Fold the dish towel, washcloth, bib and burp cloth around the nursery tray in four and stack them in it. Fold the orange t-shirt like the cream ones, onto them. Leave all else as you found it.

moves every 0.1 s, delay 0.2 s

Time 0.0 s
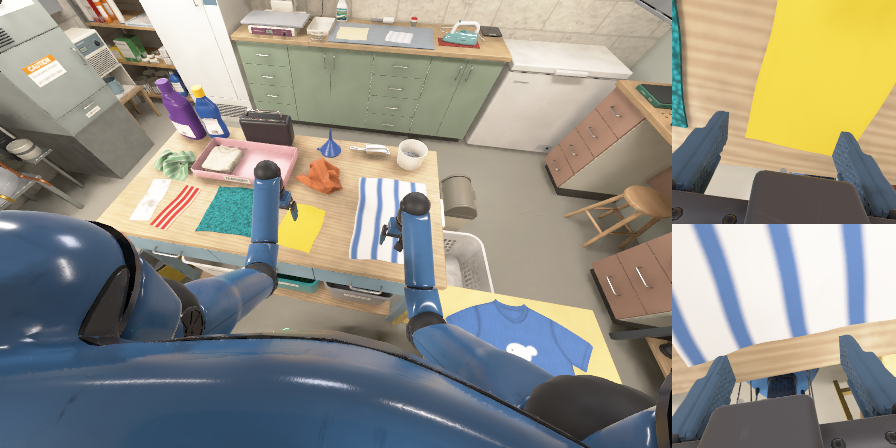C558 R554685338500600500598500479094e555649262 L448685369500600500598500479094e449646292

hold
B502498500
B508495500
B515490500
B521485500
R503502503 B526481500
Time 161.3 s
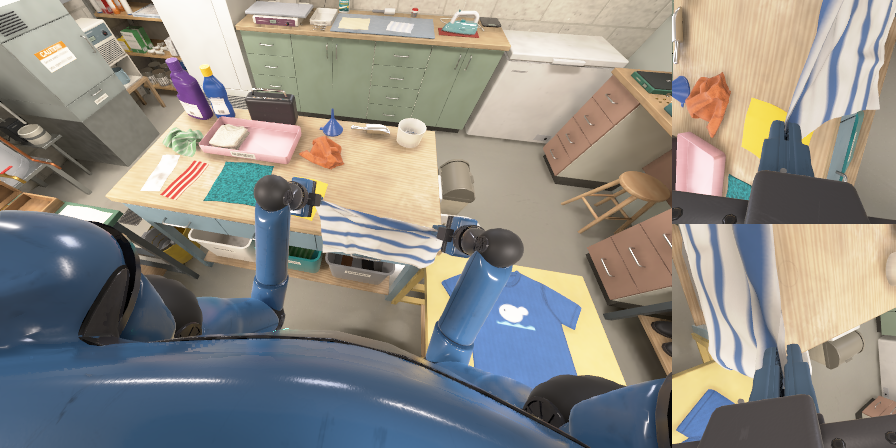C558 R574646330493578562516440578007e559655239 L487637352532578554483561422002e455653271

hold
hold
B502500500
B507500500
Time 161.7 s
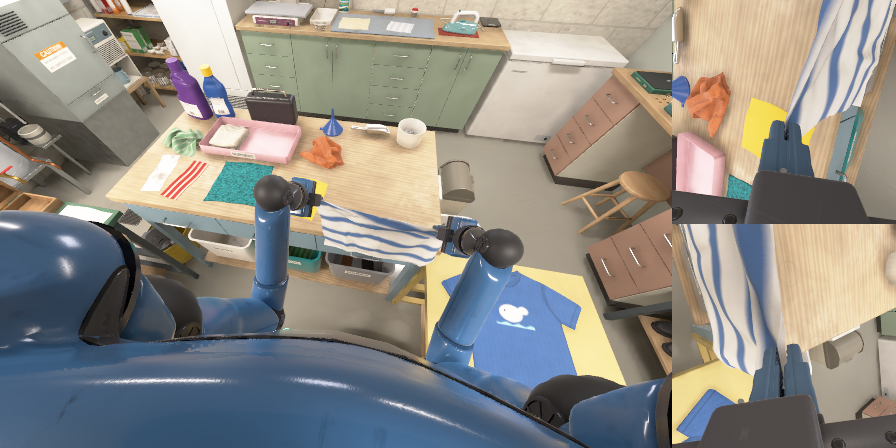C558 R574646330493578562516439578007e559655239 L487637352532578554483561422002e455653271

B513500500
B518500500
B523500500
B527500499
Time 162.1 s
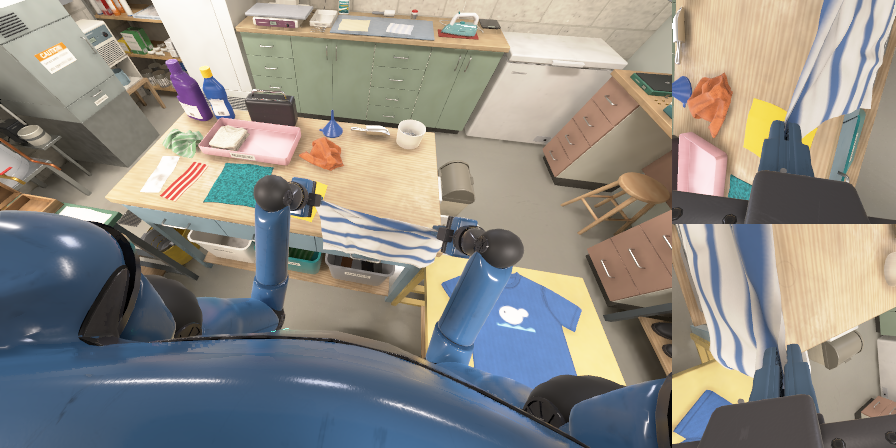C558 R574645331493578562516439578007e559655241 L487636352532578554483561422002e455653274

B531500499
B533500500
B535500500
B536500499
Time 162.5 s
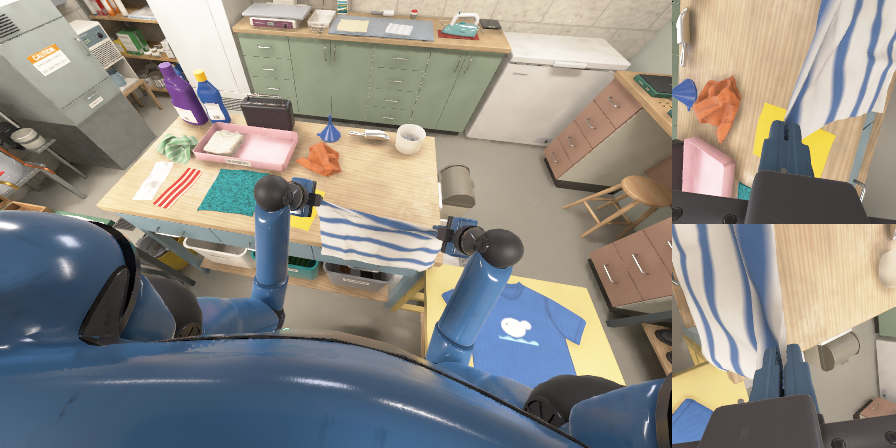C558 R574646330493578562516439578007e559655241 L487637352532578554483561422002e455653273

B537500499
B536500500
B534500500
B532500500
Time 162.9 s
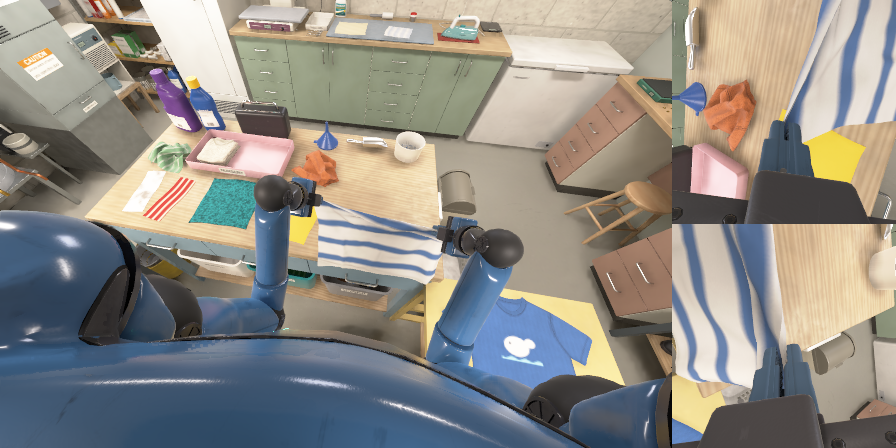C558 R574646330493578562516440578007e559655241 L487637352532578554483561422002e455653273

B529500500
B525500500
B521500499
B516500499
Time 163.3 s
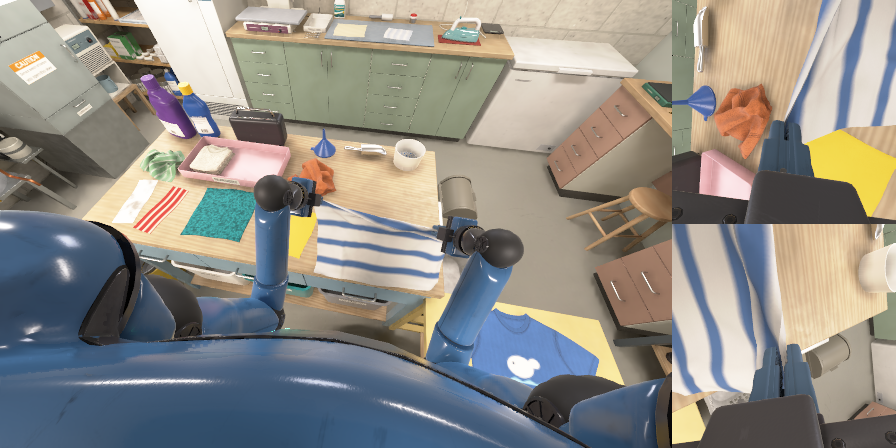C558 R574646330493578562517440578007e559655238 L487637351532578554483560422002e455653271

B510500500
L500499498 B505500500
L500498497500500500500
hold
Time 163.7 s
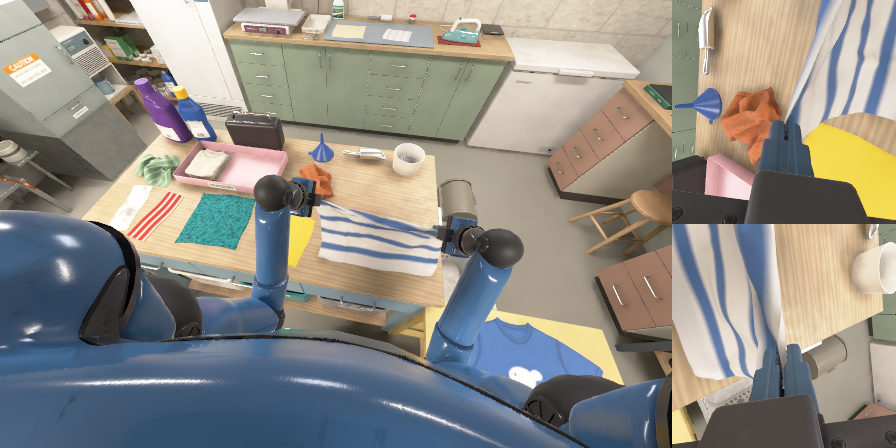C558 R574646330493578562517440578007e558655238 L487637351532578554483560422002e455653270

hold
hold
R500500501
L500501501
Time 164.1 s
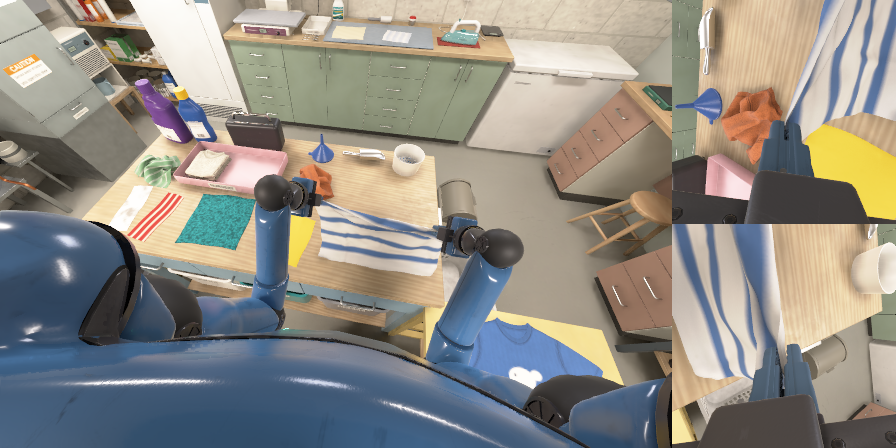C558 R574646330493578562516439578007e559655239 L487637352532578554483560422002e455653272

hold
hold
hold
hold
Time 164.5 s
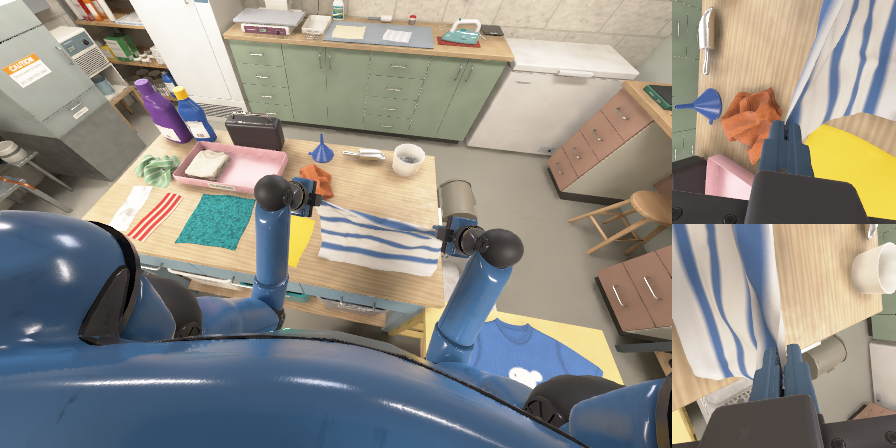C558 R574646330493578562516440578007e559655239 L487637352532578554483560422002e455653271

hold
hold
R501503505499500500500 L501504505499500500500
R503506510498500500500 L503508511
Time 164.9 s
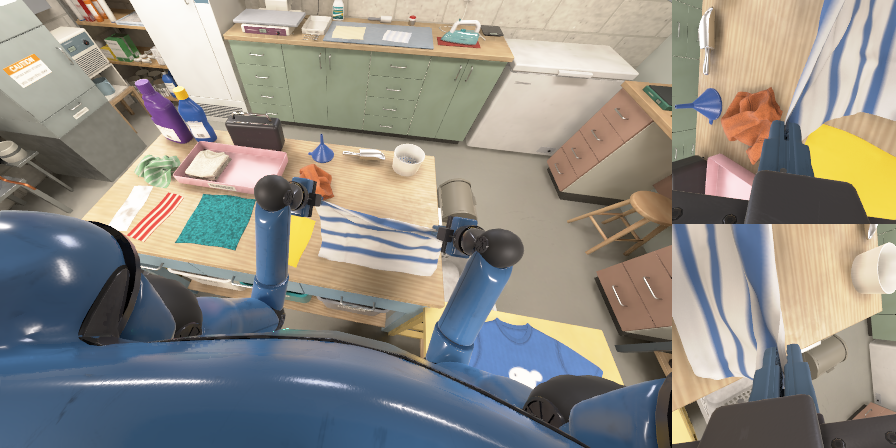C558 R574646330493578562516440578007e559655239 L487637352532578554483560422002e455653271

R504508513497500501500 L504510515498500501500
R504510515497500501500 L504512516498500501500
R504512516497500501500 L504513517498500500500
R505512516497500501500 L504514518497500500500
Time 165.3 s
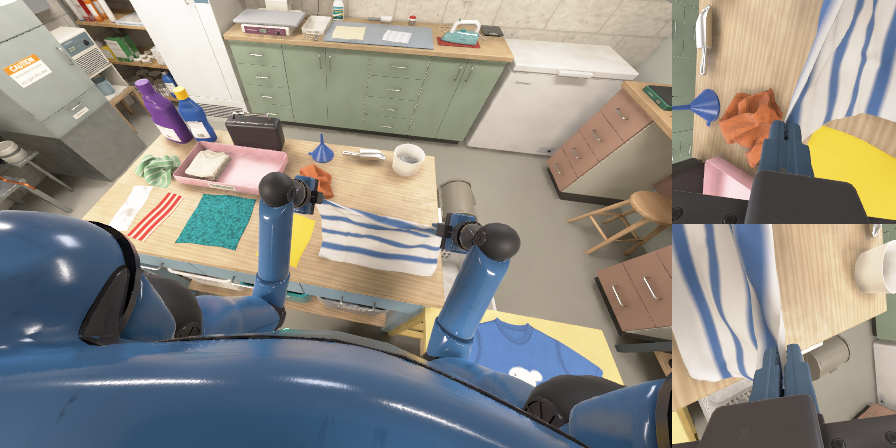C558 R575649335492580559517442580007e560654244 L488641357531580552483558421002e456652274

R505512517497500501500 L505515519497500501500
R505513518496500500500 L505517519497500501500
R506515519496500500500 L505518520497499501500
R506516520496500501500 L506519521497499501500
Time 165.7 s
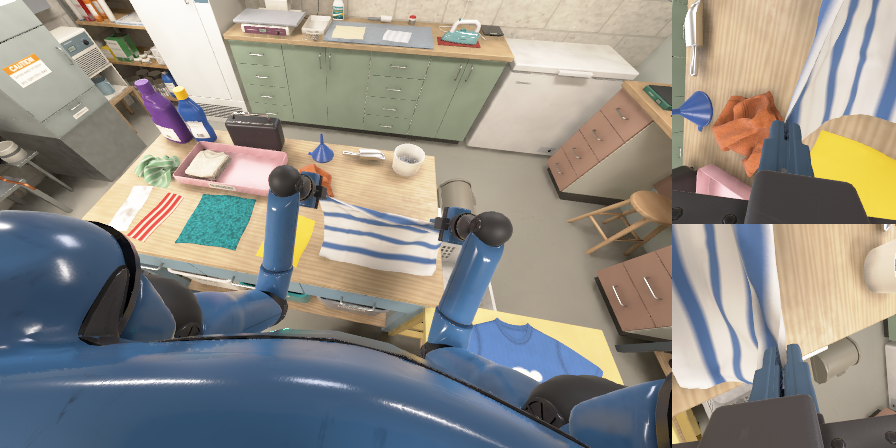C558 R577655343491583555518447583008e562653250 L490647365531582548482555418002e457651279

R506517520496500501500 L506520521497500501500
R506517519496500501500 L506521521497500500500
R506518519495500501500 L506521521497500500500
R506518519495500501500 L506522521497500501500
